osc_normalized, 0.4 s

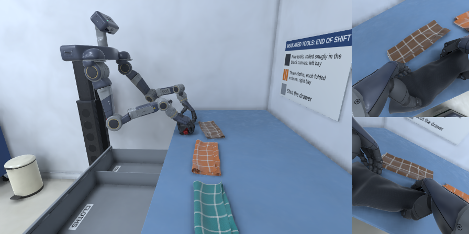R 553 -83 838, 6 26 -96, 100 0 6, 55, tips 16 14 126, 21 82 126, 4 87 125, -13 88 122, -27 86 110. L 554 57 857, -27 -26 -93, -96 0 27, 81, tips 15 0 125, 21 -96 126, 4 -95 125, -12 -95 121, -27 -95 107. Base. Camera 631 -1213 1282, -12 95 -30, 99 11 -4

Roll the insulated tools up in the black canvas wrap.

[0.000, 0.000, 0.000, 0.000, 0.000, 0.000, -0.34, -0.002, -0.076, -0.004, 0.000, 0.041, -0.004, 0.000, 0.011, 0.005, 0.000, 0.015, 0.000, 0.000, 0.006, 0.004, 0.005, 0.002, -0.036, 0.000, -0.111, -0.001, -0.42, 0.000, -0.028, -0.001, 0.000, 0.035, -0.001, 0.000, 0.031, -0.001, 0.000, 0.033, 0.000, 0.001, 0.027, 0.013, 0.000, 0.000, 0.000]
